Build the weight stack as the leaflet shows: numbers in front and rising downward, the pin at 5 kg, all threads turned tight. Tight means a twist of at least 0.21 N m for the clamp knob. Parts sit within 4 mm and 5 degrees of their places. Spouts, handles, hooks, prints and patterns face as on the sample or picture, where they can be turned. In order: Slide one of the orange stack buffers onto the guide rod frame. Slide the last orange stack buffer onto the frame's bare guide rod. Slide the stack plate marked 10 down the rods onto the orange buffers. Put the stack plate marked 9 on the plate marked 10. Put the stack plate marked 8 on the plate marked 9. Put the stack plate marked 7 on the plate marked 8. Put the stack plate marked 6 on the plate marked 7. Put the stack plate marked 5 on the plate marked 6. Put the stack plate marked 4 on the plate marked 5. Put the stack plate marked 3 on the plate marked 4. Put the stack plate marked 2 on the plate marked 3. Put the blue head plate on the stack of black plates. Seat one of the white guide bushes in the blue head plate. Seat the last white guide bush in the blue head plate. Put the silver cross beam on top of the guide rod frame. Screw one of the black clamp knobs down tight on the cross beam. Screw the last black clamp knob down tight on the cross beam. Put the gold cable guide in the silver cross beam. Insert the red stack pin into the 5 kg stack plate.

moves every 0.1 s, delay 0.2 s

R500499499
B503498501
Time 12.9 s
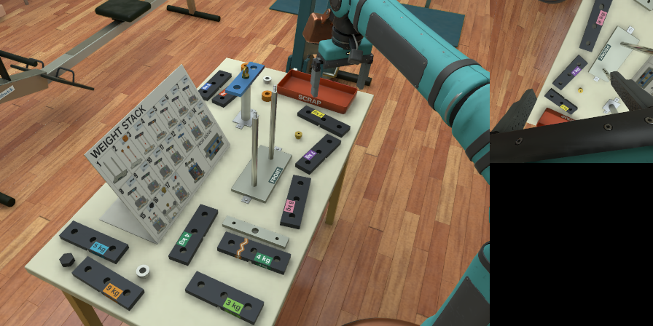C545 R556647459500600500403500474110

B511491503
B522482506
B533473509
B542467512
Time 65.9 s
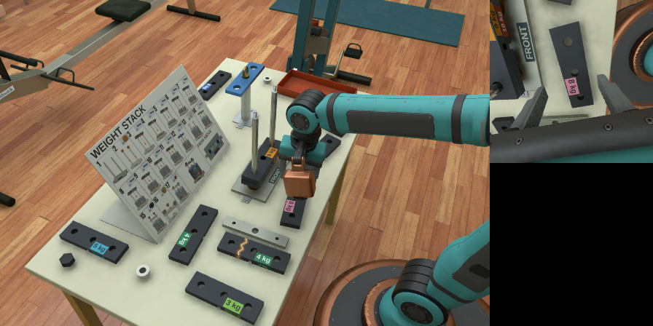C545 R535707438499600501596502472075

R501510498
hold
hold
hold
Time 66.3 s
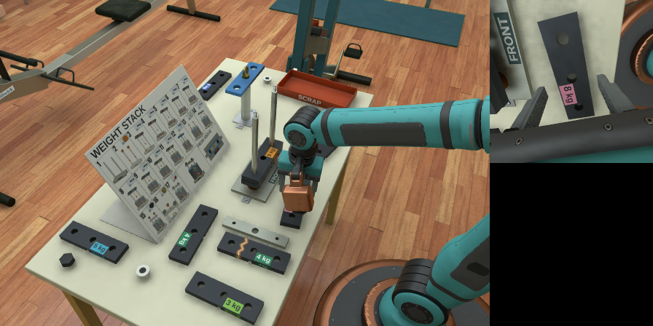C545 R535716437500600501596500473075

R500508499499501500500
R500516499
R500523499
R500523499
R500516499
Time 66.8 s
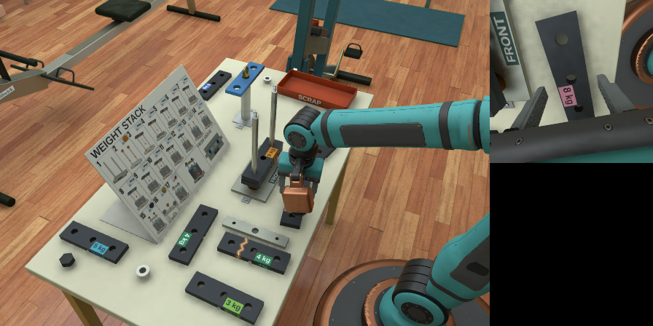C545 R535719437500600500596500473075

R501508499
hold
R501499499500500500475
hold
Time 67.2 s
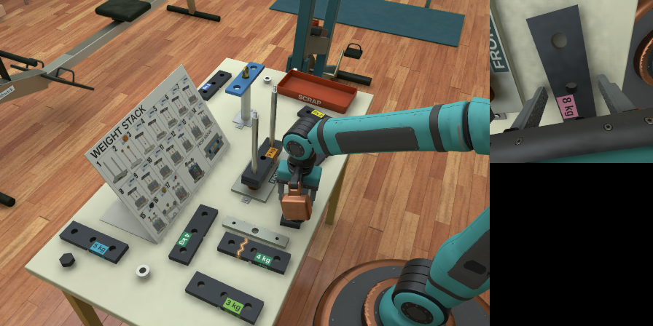C545 R535725437500600500596500473075

hold
hold
hold
R500499500500500500494
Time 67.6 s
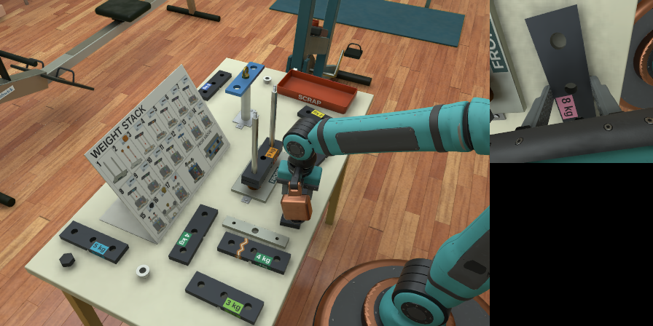C545 R535725437500600500596500473054

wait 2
R501488499500501500500
R502476499500502500500
R505458498500509500500
R509446497500518501500
R512436497500528501500
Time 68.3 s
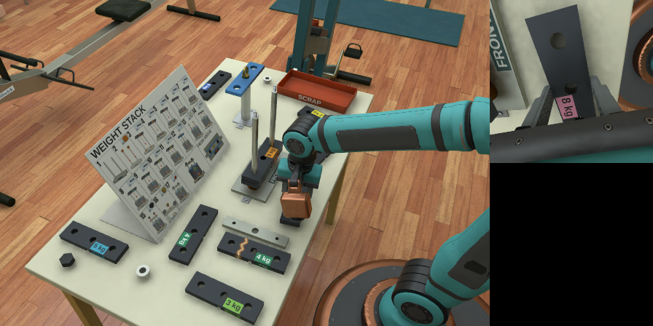C545 R536719437500600499595500470054

R515436498500536501500
R514438501500540500500
R514444504500543500500
R511447506500543500500
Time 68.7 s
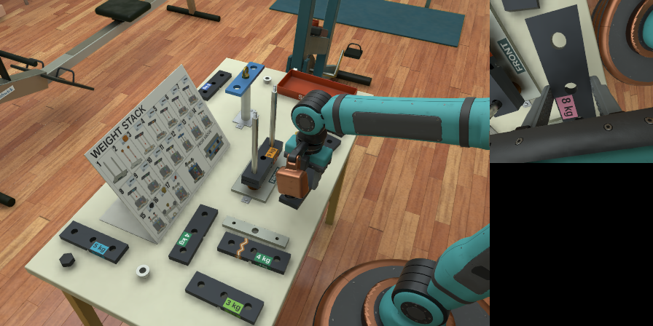C545 R539702436499600499581500441054

R509449509501544501500
R506449511501544501500
R504450513501544501500
R501450514500544500500
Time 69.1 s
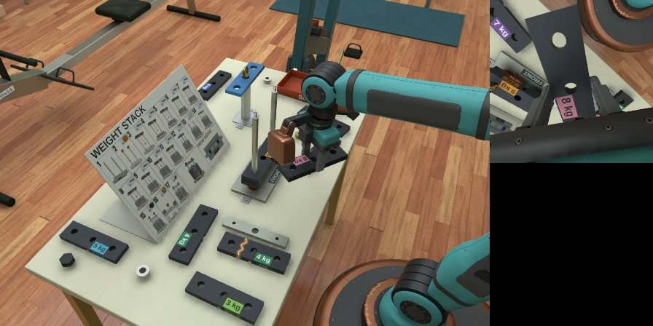C545 R543683439498600500535500406054

R498452515500543500500
R493453516500543500500
R490454518501543500500
R486455518501544500500
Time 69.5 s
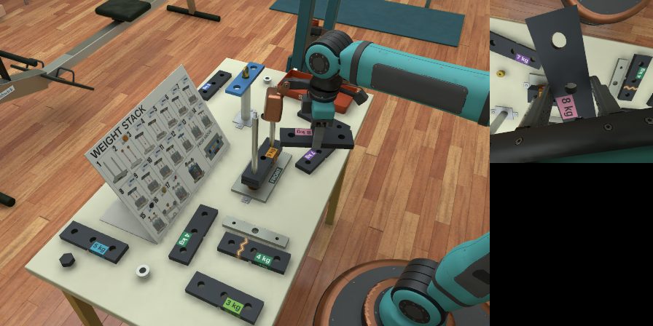C545 R543669443498600500489500401054

R484457518501544500500
R481460518500544500500
R478464519500544500500
R475468519500544500500
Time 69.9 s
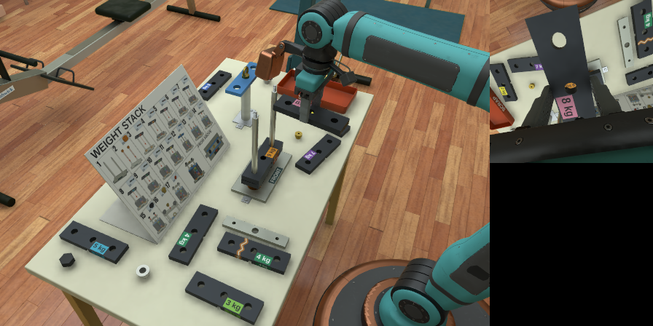C545 R537653451499600501435500424054

R473471518500544500500
R472476517500544500500
R471481517500544501500
R471488517500544501500
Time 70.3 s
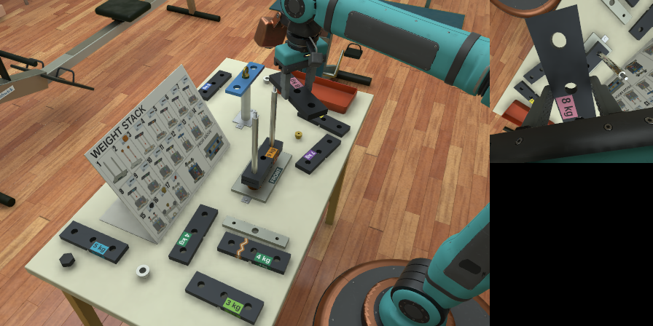C545 R529645456500600501408500461054

R471495517500544501500
R473505516499541500500
R476514514499537500500
R484521510499527500500
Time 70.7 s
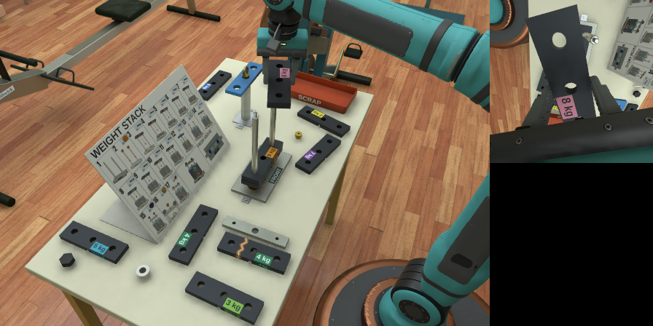C545 R519642462499600501401499513054

R491522505500517500500
R497514501
R500505500
hold
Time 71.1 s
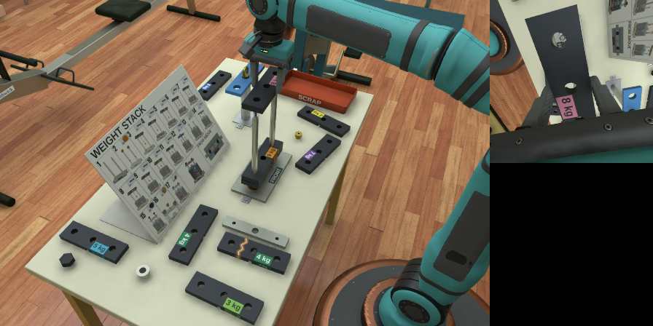C545 R513651466500600501410500543054

hold
hold
R501503499
R501511499
R501517498
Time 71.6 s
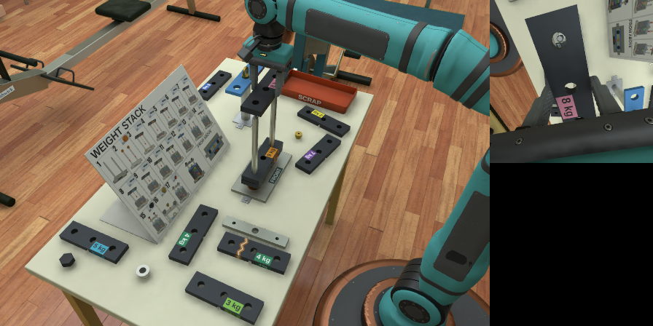C545 R513652466500600501410500543054

R502518499
R502516499
R502517499499500500500
R501524499499500498500
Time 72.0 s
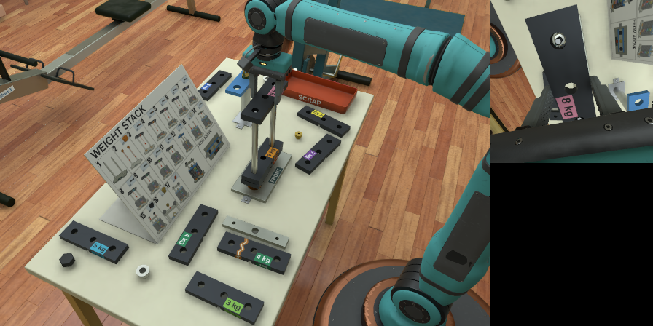C545 R513659466500600501410500543054

R501532499498500496500
R501539500498500495500
R501541500497500495500
R501540499
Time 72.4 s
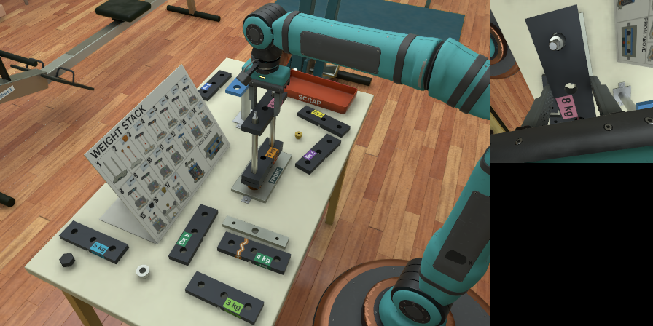C545 R513669466503600499410503543054

R501538499498500497500
R501534499
R501528500499500498500
R501517499498500496500
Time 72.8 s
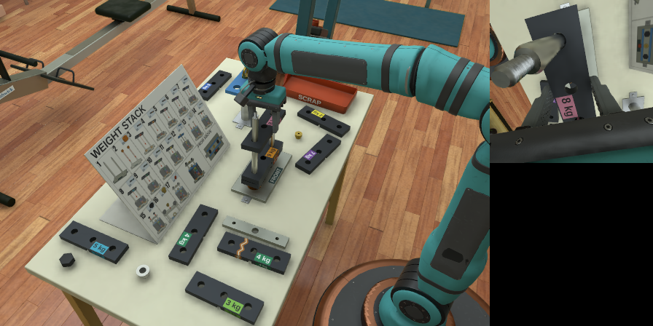C545 R513685466508600496410508543054

R501506499497500493500
R501499499496500491500
R501497500495500490500
R501497500
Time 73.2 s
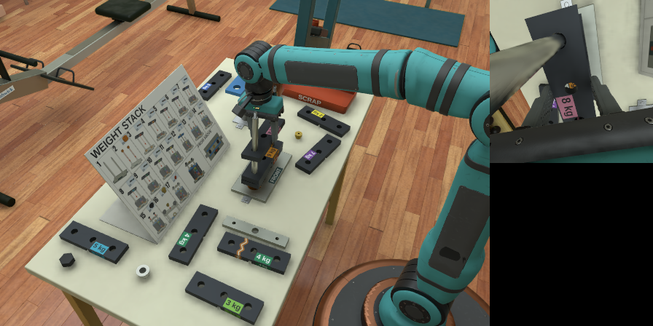C545 R513691466513599494411514543054

hold
R501501500500500501505
R501500500502500504504
R501509500503500505500
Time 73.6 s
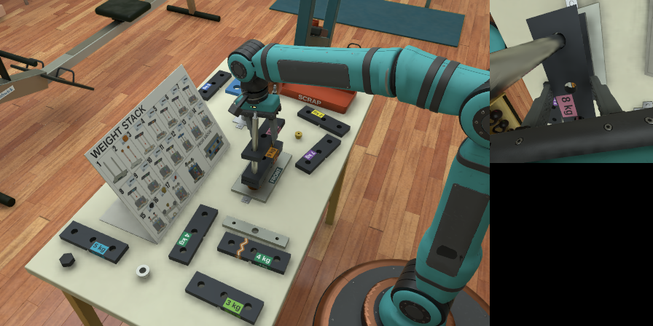C545 R513690466518598492412520542055

R501518499502500504500
R501529499
R501534499
R501530500
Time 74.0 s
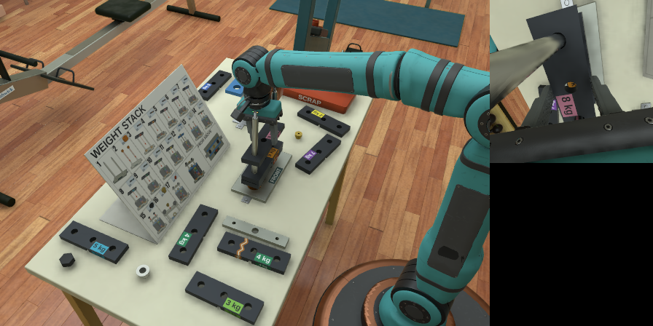C545 R513697466513599494411515543055

R501523499
R501511499
R501503499
hold
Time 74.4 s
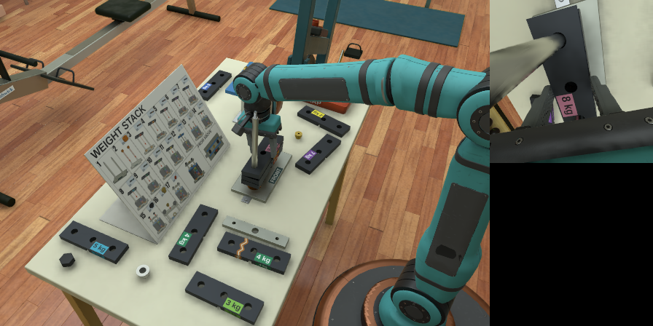C545 R513707466513599494411514543055

hold
R501502500500500499524
hold
hold
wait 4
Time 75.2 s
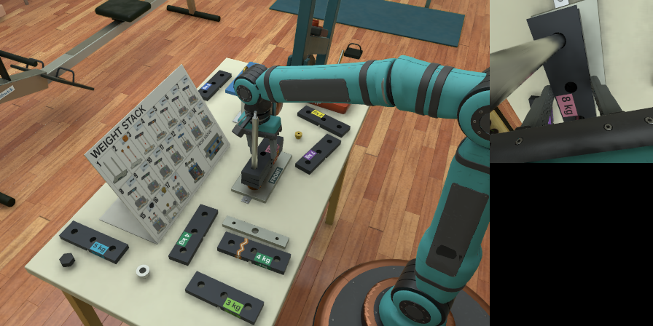C545 R513707466512599494411514543056

hold
R501492499
R501482499
R501464499
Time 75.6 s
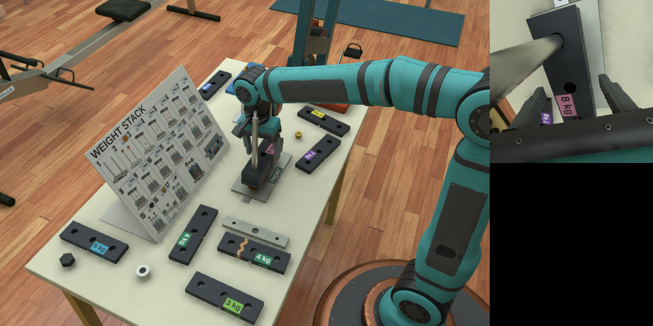C545 R513708466513599494411515543079

R502446499
R502432499
R502425500
R502427499500500500496
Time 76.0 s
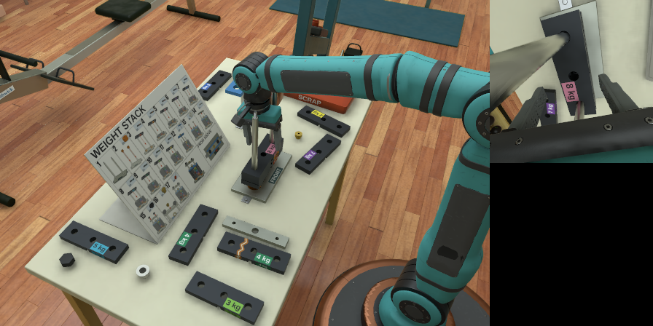C545 R513695466513599494411514543079

R502435499
R509446496
R519456492500500501500
R533467489500501501500
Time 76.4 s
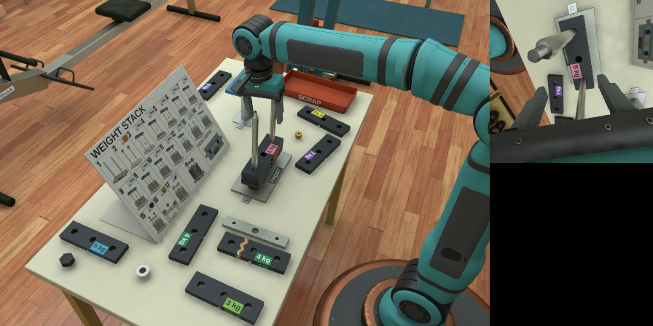C545 R513672466513599495411514543075

R545478487501502502500
R552494491501504502500
R555510497502507503500
R553528507502509503500
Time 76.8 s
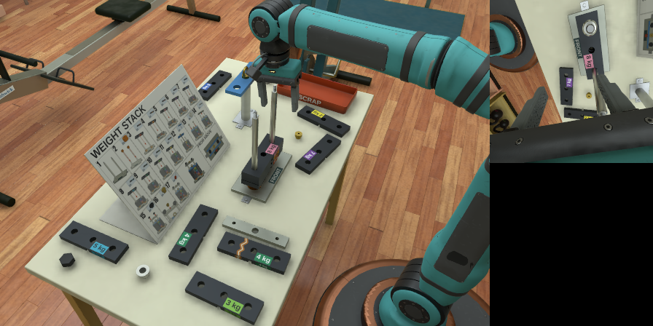C545 R524661462511599495411513544075

R549544518503511504500
R543555527503512504500
R537562533503511504500
R532565536503509503500
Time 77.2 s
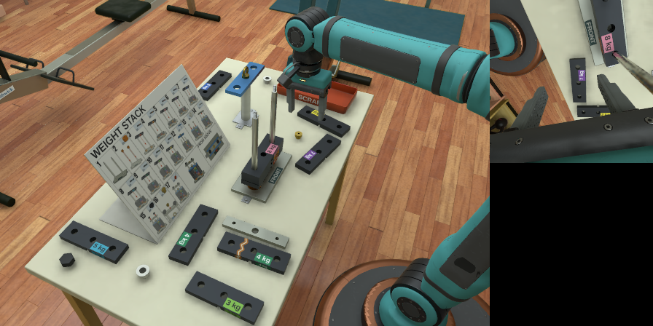C545 R541671465506600496416508554075

R528566537503507503500
R525566535503505503500
R522565530
R516559523502502501500
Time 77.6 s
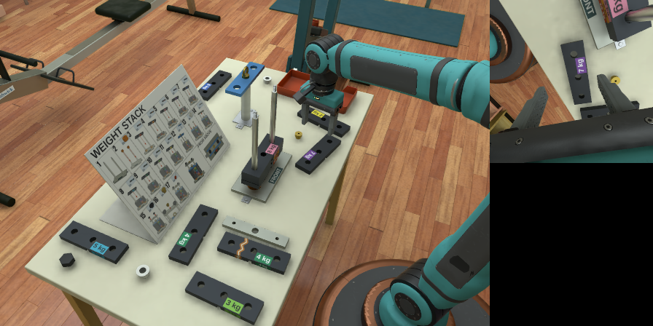C545 R553697479501600498423502563075

R510548515502501501500
R505532508
hold
R501505500
